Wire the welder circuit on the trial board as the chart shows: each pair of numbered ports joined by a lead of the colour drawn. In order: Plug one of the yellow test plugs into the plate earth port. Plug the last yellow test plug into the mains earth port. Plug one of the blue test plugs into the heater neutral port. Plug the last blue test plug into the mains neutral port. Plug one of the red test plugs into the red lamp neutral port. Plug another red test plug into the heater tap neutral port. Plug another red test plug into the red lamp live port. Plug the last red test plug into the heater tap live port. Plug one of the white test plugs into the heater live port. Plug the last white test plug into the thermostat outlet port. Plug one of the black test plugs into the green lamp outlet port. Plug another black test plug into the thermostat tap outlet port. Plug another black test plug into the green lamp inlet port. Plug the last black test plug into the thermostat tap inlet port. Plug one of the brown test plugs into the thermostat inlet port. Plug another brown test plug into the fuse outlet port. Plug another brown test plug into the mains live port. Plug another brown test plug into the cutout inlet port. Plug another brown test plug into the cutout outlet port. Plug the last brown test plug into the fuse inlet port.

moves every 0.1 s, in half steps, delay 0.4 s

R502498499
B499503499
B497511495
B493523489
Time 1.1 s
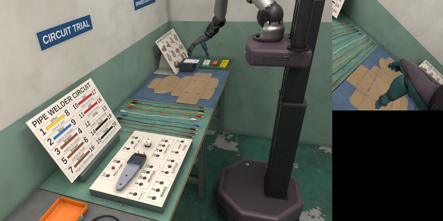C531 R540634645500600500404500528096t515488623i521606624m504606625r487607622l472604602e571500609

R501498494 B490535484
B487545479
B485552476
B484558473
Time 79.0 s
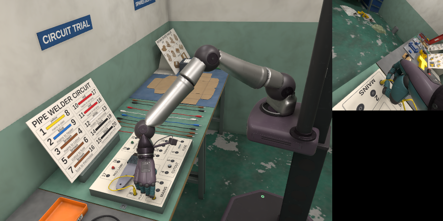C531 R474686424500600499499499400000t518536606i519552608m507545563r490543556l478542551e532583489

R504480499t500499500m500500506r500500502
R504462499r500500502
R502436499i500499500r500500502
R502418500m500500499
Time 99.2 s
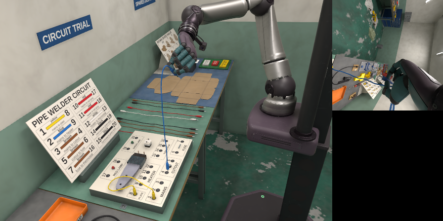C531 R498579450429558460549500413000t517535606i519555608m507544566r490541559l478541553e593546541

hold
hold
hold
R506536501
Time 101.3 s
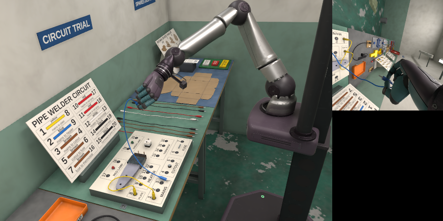C531 R461617461417555494506499400000t518535606i519555609m507545563r490543556l478541551e566557540

R479630470485502500500
R503628455477500500500
R529620441468500502500e448712567
R547610435463500501500t501506497e468740564
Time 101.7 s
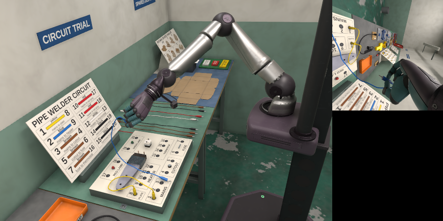C531 R449638461416555500500499400000t518535606i519555609m507545563r490543556l478541551e550573542

R550600438463500501500t501504498i501496497
R546590448468500502500i501495497
R531574467479500501500t501503499i501497498m500500501r500500501l501500501
R517556482489500501500m500499503r500499502
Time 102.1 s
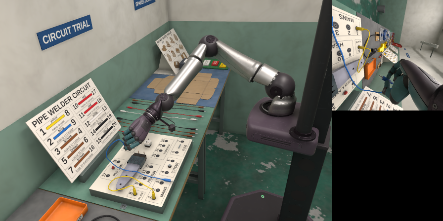C531 R449659453416554493500486401000t517535606i519555609m507545563r490543556l478541551e540604552

R507532496r500499502l501499502
Rt500503498r500499502
hold
hold
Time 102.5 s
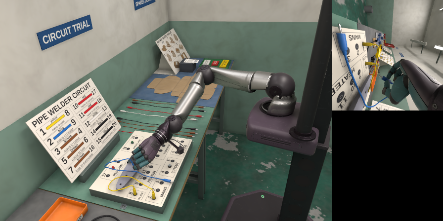C531 R456674445416552484500470405000t518535606i519555608m507545563r490543557l478541552e541634555

R499504496512500501500
R496510491525500500500t500504498i500496498m500500501
R495512486535500500500m500501500r500501499
R495514486537500499500m500500499
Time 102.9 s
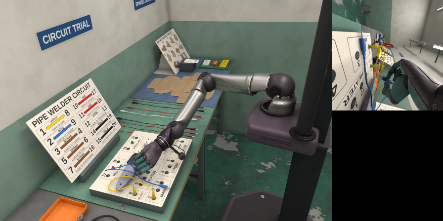C531 R456677445416552483500469405000t518535606i519555608m507544566r490541559l479540553e541637555

R494516490535500499500l500501499
R494518492533500500500t500505498i501495497m500500499r500500498
R495518495523502500500t500506498i501494497m500501498l500501499
R499516498i501495497r500501498l500500499
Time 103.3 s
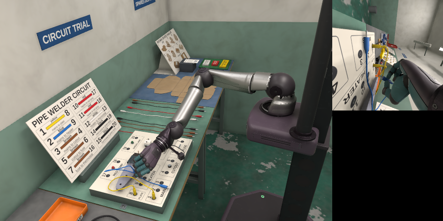C531 R455679443416553490500482402000t518535606i519555608m507544566r490542559l479540553e535622548

Rt500505498
R502504500502500500500
Rm500500501r500500501
hold
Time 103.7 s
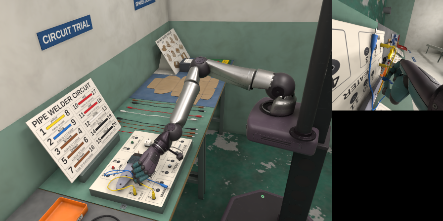C531 R454682442416554500500499400000t518535606i519555608m507545564r490542557l478542552e531610539

hold
R505500503
R507502504
R507504504
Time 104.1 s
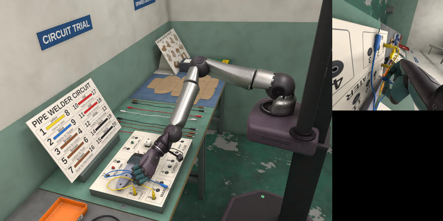C531 R454684442416554500500500400000t518535607i519555608m507545564r490543557l478541551e531610539

R508506502
R508508500
R510508500
R510506500e502518509
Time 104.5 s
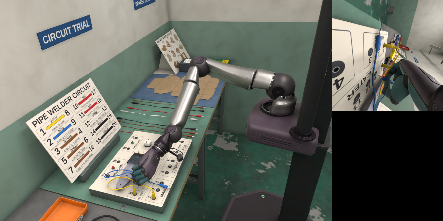C531 R454684442416554500500500400000t518535607i519555608m507545564r490543557l478541551e531610539

R510506500e502518509
R508504500e501512504
R508504500
hold
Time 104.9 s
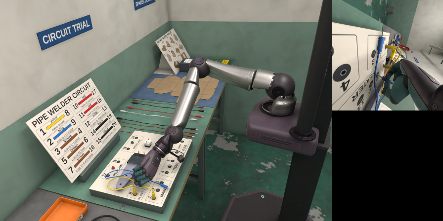C531 R455686442416554501499500400000t518535607i519555608m507545564r490543557l478541551e531612540

R506502501
R508502502
R512502501t501506498i501494497r500500499
R514502501t501507497i501493496m500500499
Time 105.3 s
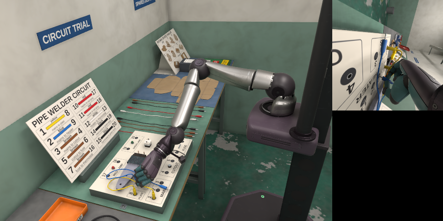C531 R456686442416554500500500400000t517535606i519555608m507545564r490543557l478541551e531614541

R516502502t502508496
R516502502t502509496i502491495
R516502502t502509495
R514502501
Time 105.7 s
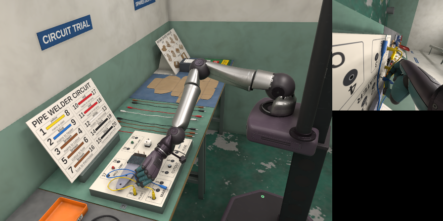C531 R457687443416554500500500400000t516535607i519555608m507545564r490543557l478541551e531614541

R510502502t502509495i502490494
R505504503l500501499
R503506505500500498500
R499506504500500490500
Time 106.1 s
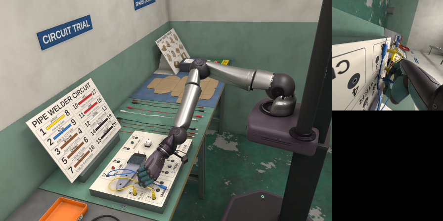C531 R459687443416554500500500400000t516536606i519556609m507545563r490543557l478541551e532614542

R497506503501500480500
R496506501501500471500
R498504500500500467500
R500502502499500465500
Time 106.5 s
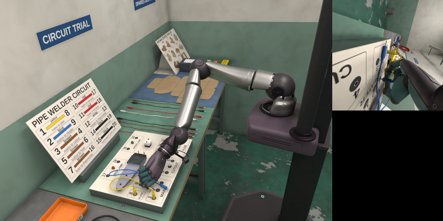C531 R460687442416555500500500400000t516536606i523556609m507545563r490543556l478542551e532613541

R501500502500502467500
R501500504500502475500
hold
hold
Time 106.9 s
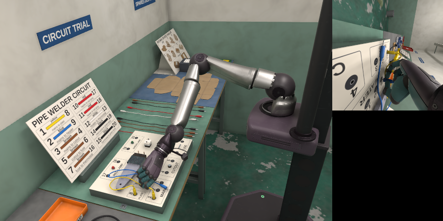C531 R460688442426567500500500400000t516535606i523555609m507545563r490543556l478542551e531601534

hold
hold
Rt503509496i498492495l500499501
R501500502t502504498i497496497m500499503r500499502l500500502
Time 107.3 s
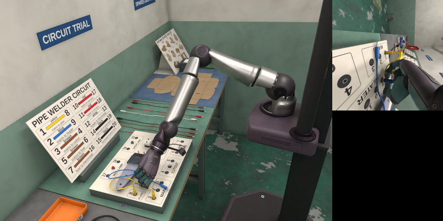C531 R460689442435576500499500400000t516535606i523555608m507545563r490543556l478542551e531593528

R501498502t502497500i496506499m500498508r500499504l501497505
Rt501494500i497510500m499500508r500498505l501499505
Rt501493500i498511500m499500506l501499503
Ri499506500m500500502l500500502
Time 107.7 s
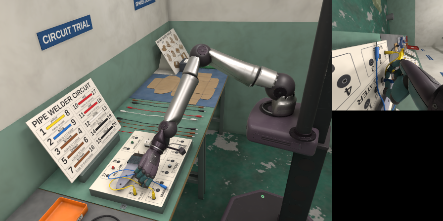C531 R460689443436577500499500400000t516535607i521555608m507545563r490543556l478542551e531593528

Rt500498500m500500502r500500503l500500502
Rm500500502r500500504
Rr500500504l500500502
Rr500500505
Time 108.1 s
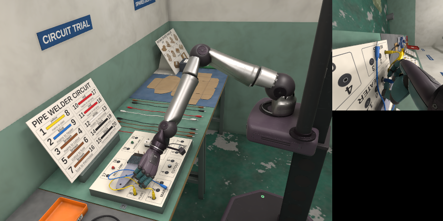C531 R460689443436577500499500400011t517529607i517565608m506544572r490541561l478540556e531593528

R502498499500498494500
R502496499501498480500r499500503l501499501
R500490500500500465500
R496484499500500457500i500499500
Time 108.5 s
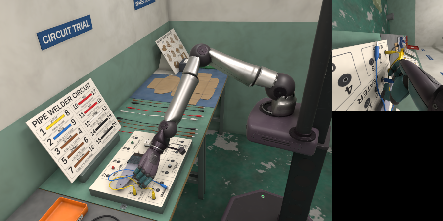C531 R460689443436577500499500400012t517528607i517566608m506544574r490540565l478540558e531593528

R494480499499502452500e510440379
R494478500499500452500r501500500e507464390
R494478500500500451500r500500499
R494480500500500451500r500500499
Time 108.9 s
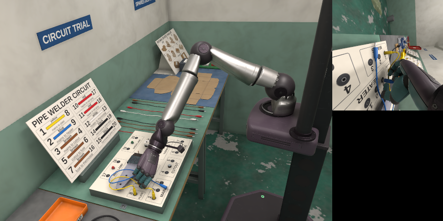C531 R460689443445584500500500400012t517528607i517566608m506544574r490540568l479539560e532584516

R496484501500500451500r500500499
R496486501502500451500r500500498
R498488501502500457500
R500492502501500471500
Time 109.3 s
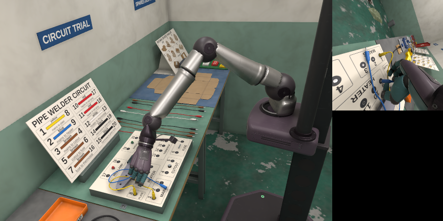C531 R460686442470595499500499400012t517528607i517566608m506544574r490540568l479539560e532580501

hold
Rm500500501
hold
hold
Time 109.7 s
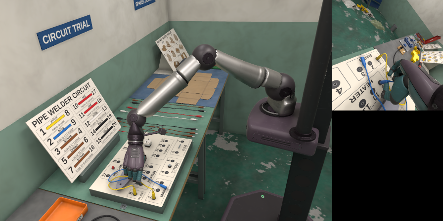C531 R460684442496600500500500400012t517528607i517566608m506544574r490540566l479539560e529587495

R500500502t500505500i500495500
R497500503
Ri500495500
R497498503t500502500i501495500
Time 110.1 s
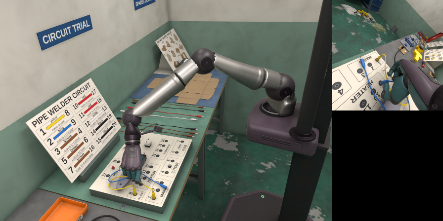C531 R460684442500600500500500400012t517528607i517566608m506543574r490540566l479539560e529588494

R500498502i501495500
Rt500502500i501495500
Rt500503500i500495500
Rt500503500i500495500
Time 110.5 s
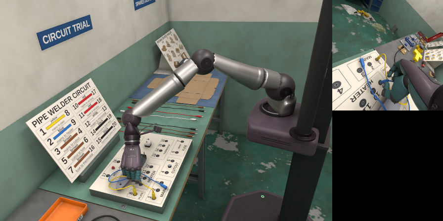C531 R460684443500600500500500400004t517533607i518561608m506543574r490540566l479539560e529588494

R506500500t500503499i500495499
R510502500t500501499i500497499
R512506501t501504497i501495497m500500499r500500499l500500499
R510510502t501509495i502491494m500500497r500500497l500500497
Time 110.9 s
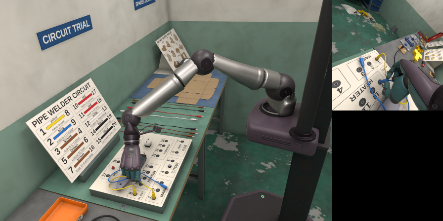C531 R459684443500600500500500400000t517535607i519555608m506543575r490540566l479539560e528588495

R503514503t502513493i503487492m500500497l501500497
R500516502m500500497r500500497l501501497
R500516498m500500497r500500497l501501497
R505516497m500500497
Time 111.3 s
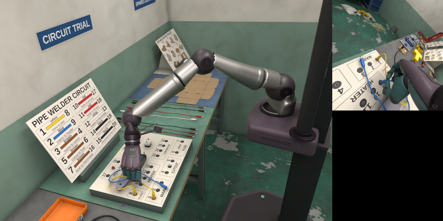C531 R460685443500600499500499400000t517536606i519553608m506543573r490540566l479539559e529588495

R509516498m500500497r500500497l500500498
R512516501
R511518505m500500497r500501497l500501498
R508516508
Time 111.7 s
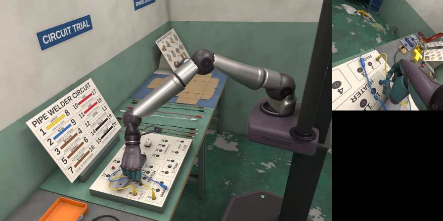C531 R460685442499600499500499400000t518536606i519553608m506544570r490540561l479540555e528589495

R504516509m500500497r500501498l500501498
R500512506
R501510504
R502510500m500501498r500501499l500501499
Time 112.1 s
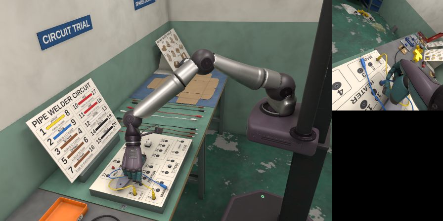C531 R460686442499600499500499400000t518536606i519553608m506544566r490540558l479540553e528588495

R502510500
hold
Rr499502499
hold
